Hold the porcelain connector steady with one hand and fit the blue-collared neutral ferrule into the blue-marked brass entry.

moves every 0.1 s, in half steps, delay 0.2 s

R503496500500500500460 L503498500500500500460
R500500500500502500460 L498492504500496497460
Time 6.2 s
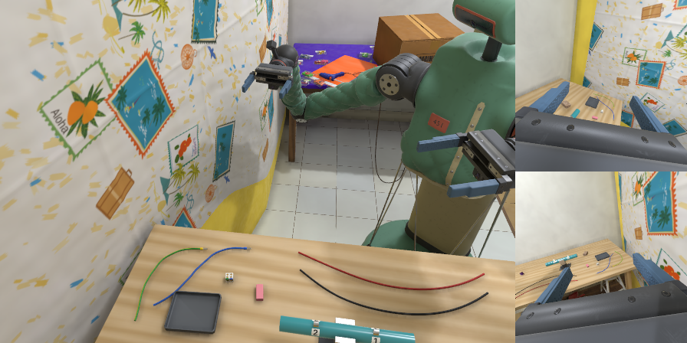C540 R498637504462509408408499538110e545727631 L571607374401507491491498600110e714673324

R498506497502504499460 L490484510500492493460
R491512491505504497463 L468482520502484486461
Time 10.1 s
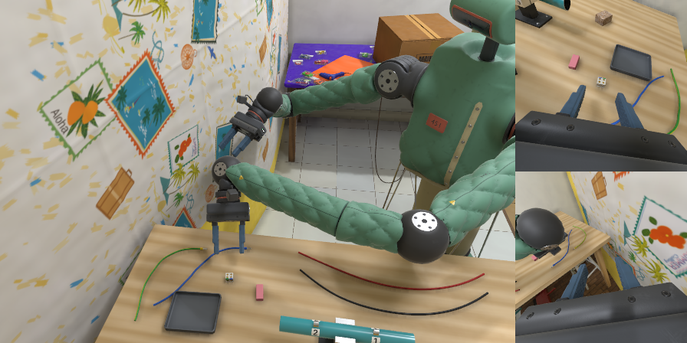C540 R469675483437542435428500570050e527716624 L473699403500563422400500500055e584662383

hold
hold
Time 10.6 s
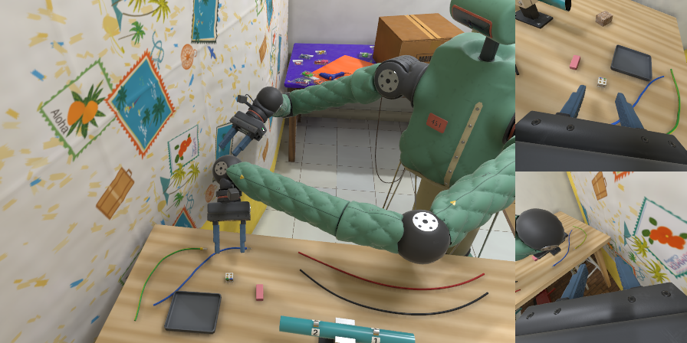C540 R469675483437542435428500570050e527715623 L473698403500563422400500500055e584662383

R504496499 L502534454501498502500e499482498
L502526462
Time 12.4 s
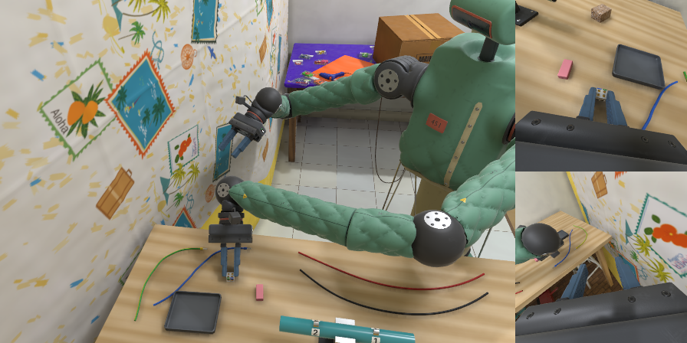C540 R469676481439544435429504570050e525716621 L474707391495563422400500507019e589656375

R488526435499504464500 L528482512501540502500
R493526434499506464500 L529484514500540500500
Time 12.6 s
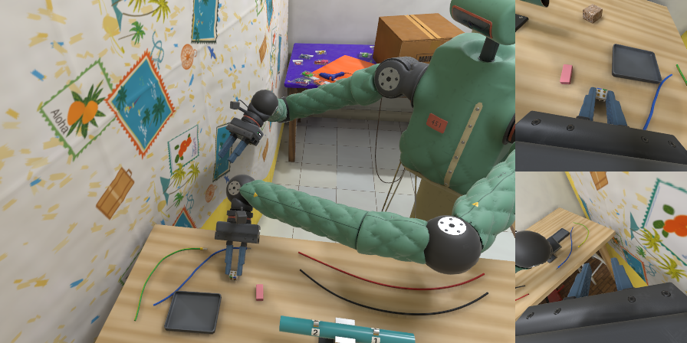C540 R467678475443550435430512570036e521717614 L476705391485563424402500520019e593654370

R495524435502508464500 L527484518500540500500
R499524432503508463500 L527488520500540500500
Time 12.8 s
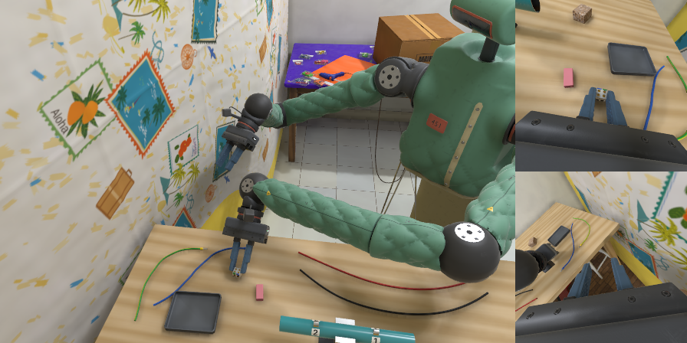C540 R466681468449557435433522571036e517719605 L479704393473563427406499534019e598652363

R500522434505508465500 L527490520502540499500e539488462
R501524433506510464500 L527490525500542500500
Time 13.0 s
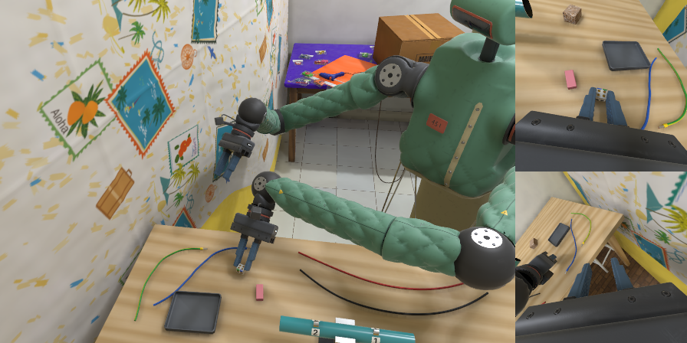C540 R465684461455563437439530573036e513721595 L481703394463562431412500547019e603650358

R505522435509512467500 L526490526500540500500
R508522435511514468500 L526496530500540500500
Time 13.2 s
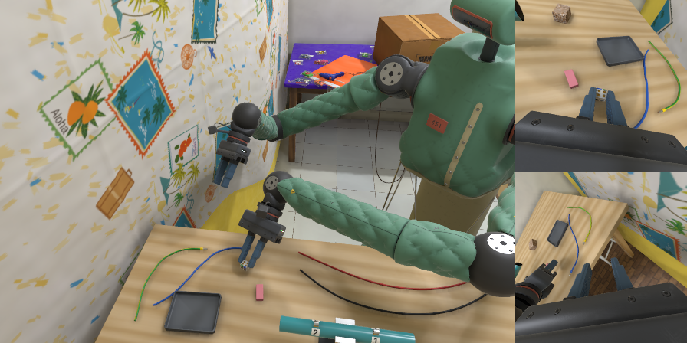C540 R464687454462570439445537575036e511723586 L484702396454563437419500559019e608648354

R509520437514516471500 L525494529500540500500
R513518439516516471500 L525496532503540500500
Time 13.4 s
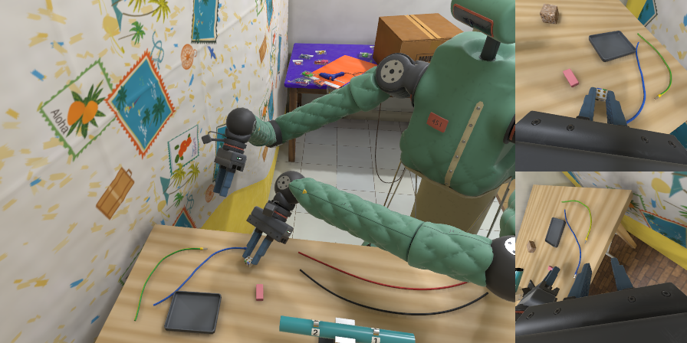C540 R464690447469575442453541578036e508723576 L487701399445563444429500570019e613647350

R519516440518516473500e476484411 L524500534503542500500
R522514445520518476500e465456434 L520504535500542500500
